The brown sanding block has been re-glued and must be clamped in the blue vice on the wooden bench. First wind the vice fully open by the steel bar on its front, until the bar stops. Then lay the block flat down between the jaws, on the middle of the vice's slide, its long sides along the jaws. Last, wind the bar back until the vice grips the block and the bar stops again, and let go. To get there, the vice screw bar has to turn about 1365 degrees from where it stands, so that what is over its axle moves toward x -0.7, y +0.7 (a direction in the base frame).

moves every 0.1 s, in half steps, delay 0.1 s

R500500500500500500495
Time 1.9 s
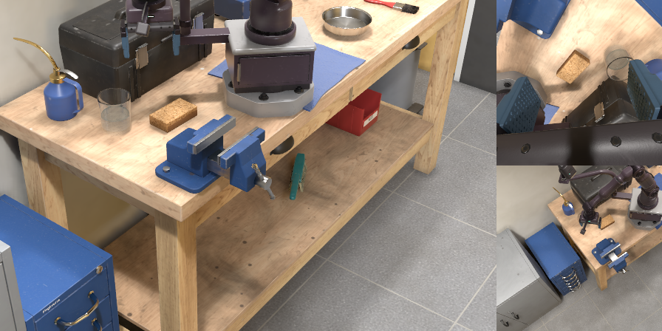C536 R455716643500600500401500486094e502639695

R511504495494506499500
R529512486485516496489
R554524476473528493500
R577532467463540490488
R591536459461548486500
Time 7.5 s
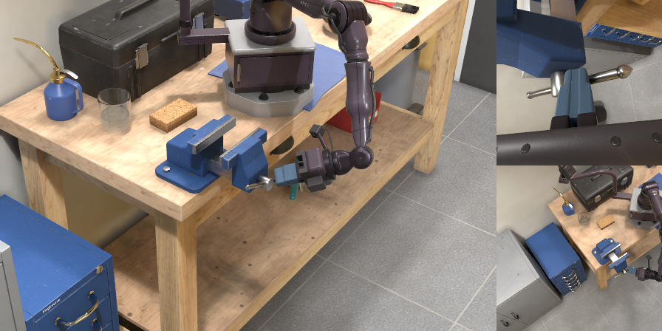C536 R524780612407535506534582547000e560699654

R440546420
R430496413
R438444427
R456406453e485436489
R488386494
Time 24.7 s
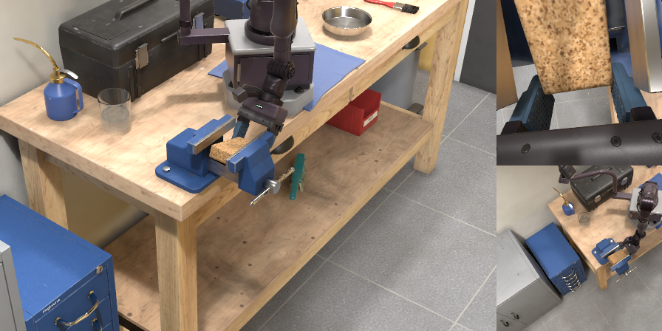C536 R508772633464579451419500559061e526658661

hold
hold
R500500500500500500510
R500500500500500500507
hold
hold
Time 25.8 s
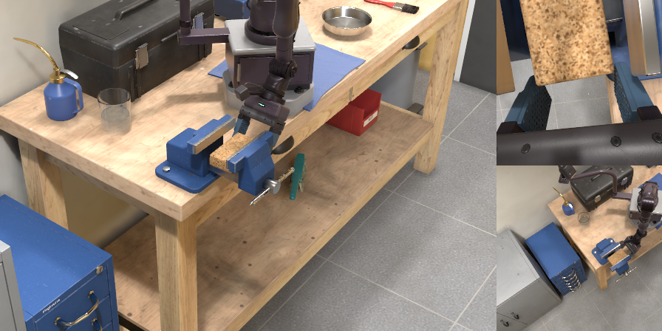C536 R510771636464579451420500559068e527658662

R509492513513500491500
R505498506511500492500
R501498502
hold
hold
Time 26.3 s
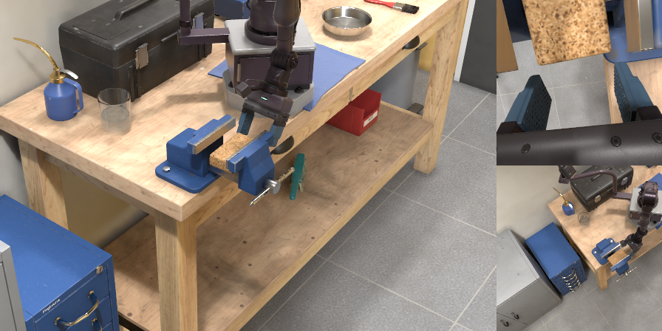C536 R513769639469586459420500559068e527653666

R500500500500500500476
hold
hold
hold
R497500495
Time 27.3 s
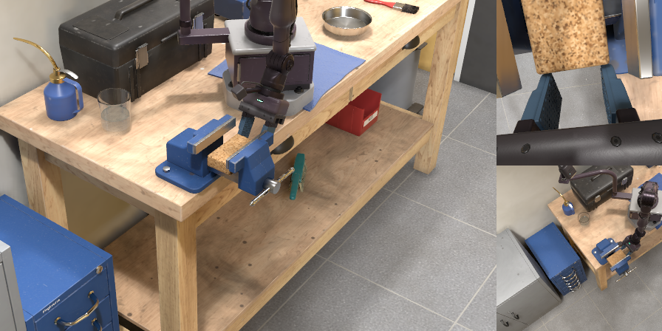C536 R510769636469586459420500559044e526653666

R495500494
hold
hold
hold
R514494517500496500500
R533484528498496504489
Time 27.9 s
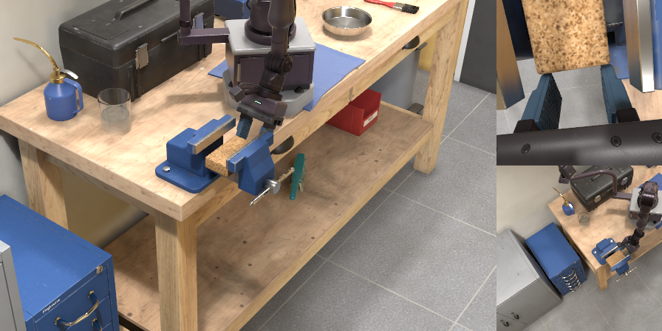C536 R509769635469586459420500559044e525653666

R553472516481506511500
R567466494464516518478
R564474476455526523500
R555488463451534525489
R544502459452540522500
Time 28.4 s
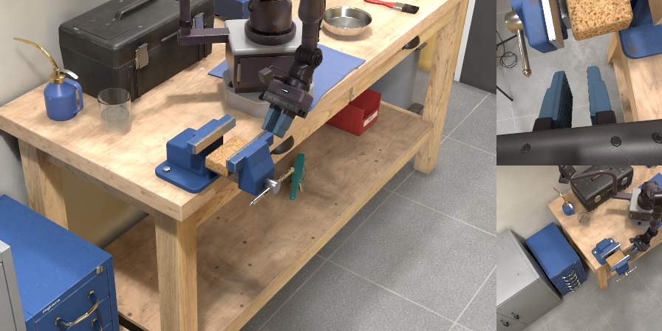C536 R523763636455570445425504566020e541654669

R536512457453544517493
R523512454454546511500
R511508450455548505500
R496504446456550500500
R487500441458552496500
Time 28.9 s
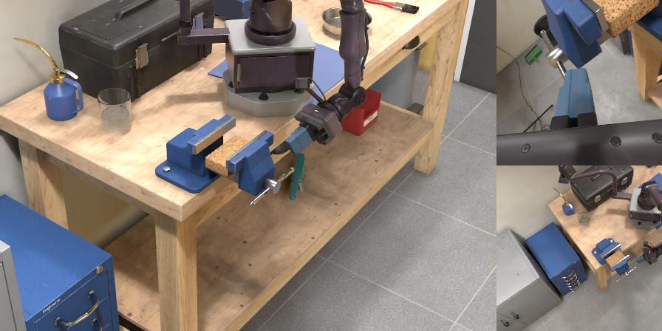C536 R531765623424537447456529585000e557673661

R481494440458552493500
R478492439459552490500
R477494440460552489500
R475496441460552489500
R467502440461550486500
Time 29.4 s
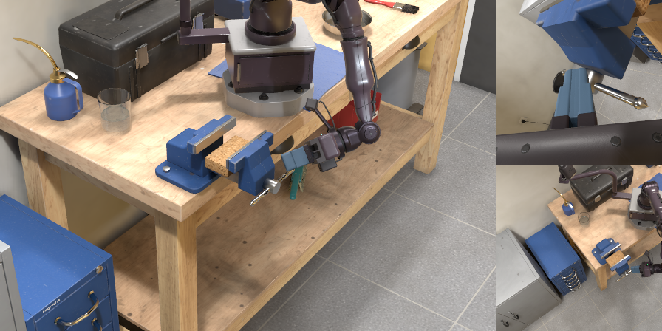C536 R526764607406528479501563577000e554686653

R457508440462548485500
R455514451470536489500
R463518465480524492500
R479512481489510495500
hold
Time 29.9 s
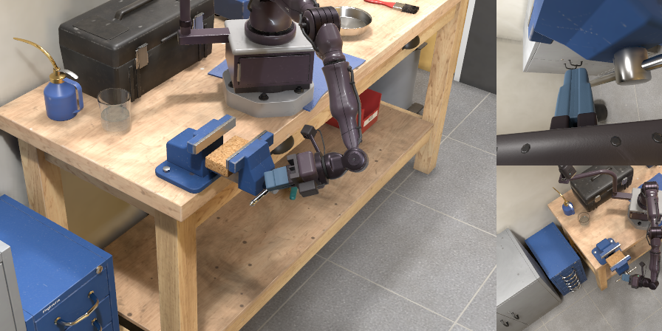C536 R516766594407536506534580549000e545701646

R499500498
hold
R499504498500500500500
R492522489
R485546479
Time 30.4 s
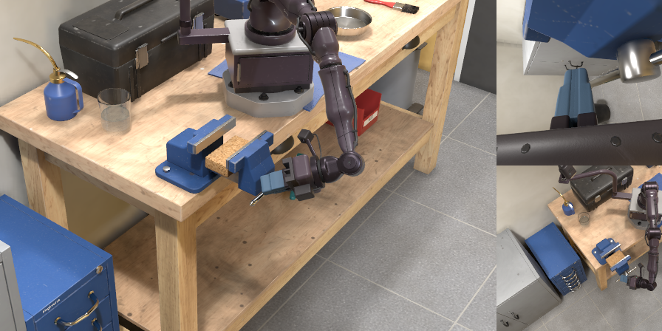C536 R515769592407536507535581547000e544704646

R489572488
R502588506
R524594540
R545576569
R557536590
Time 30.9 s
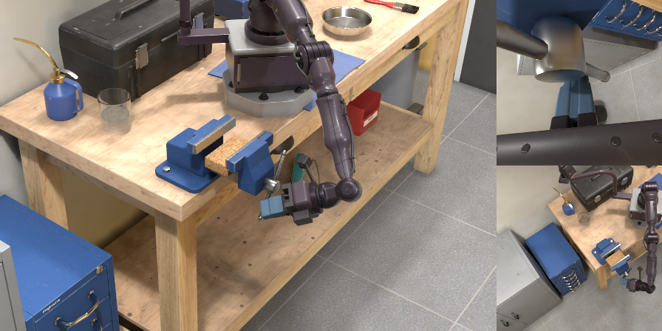C536 R517785595407535506534582547000e544720647

R558490598
R540436577
R520396552
R487386502
R455400448
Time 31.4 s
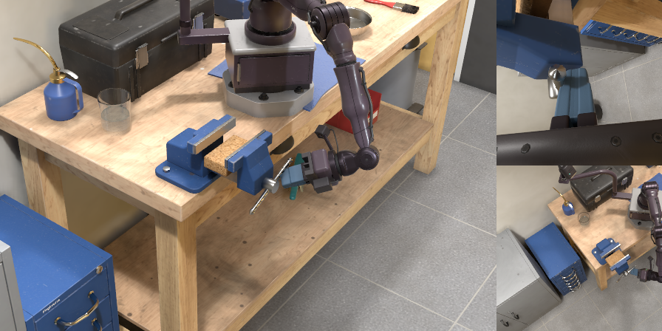C536 R527773611407537506535581548000e551698649

R434450415
R422496398
R439560426
R461598456
R492612503
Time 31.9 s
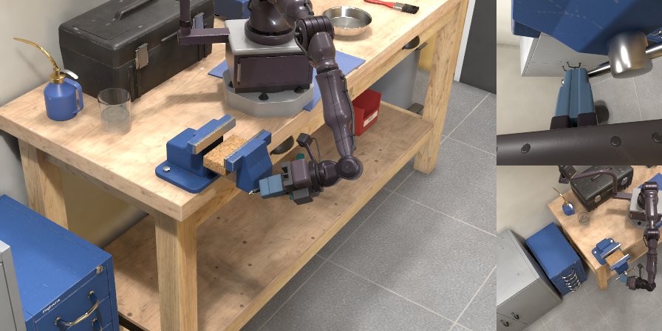C536 R514772592407537508536581547000e542704646

R519604543
R542568576
R556530598e546446509
R553474595
R539422578
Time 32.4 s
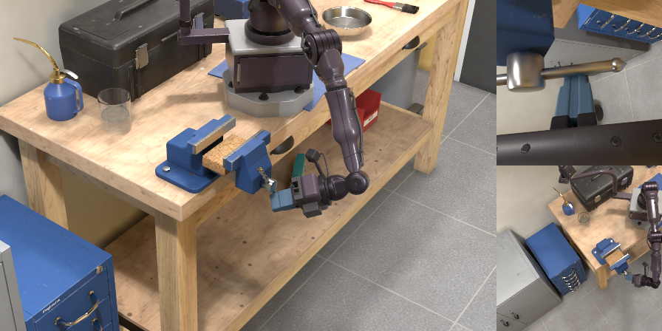C536 R523786605407536505534581547000e548713647

R508392536
R474386484
R445420434
R426462403
R430526410
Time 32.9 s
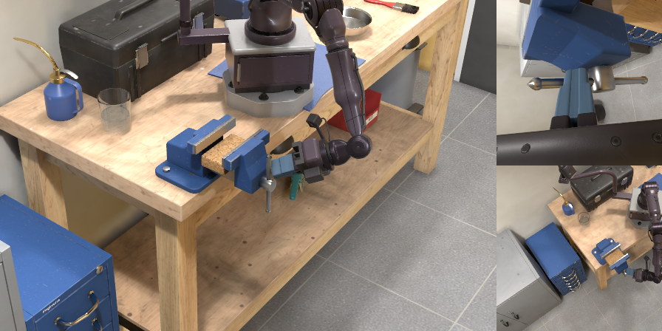C536 R519765603408538507536580548000e546691649

R448578434
R475608479
R502614520
R530590559
R553558590
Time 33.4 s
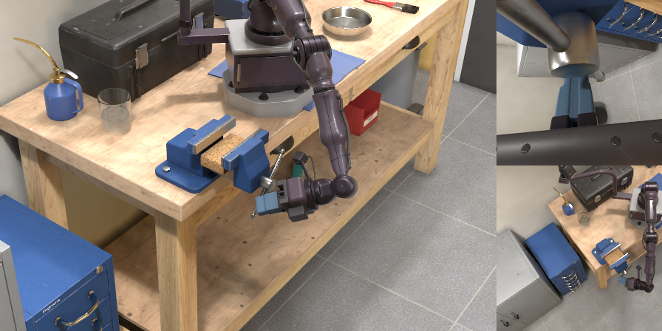C536 R514784595407536507535581547000e542716646

R558504598
R552452593
R524406557e518384514
R494384519
R461402456
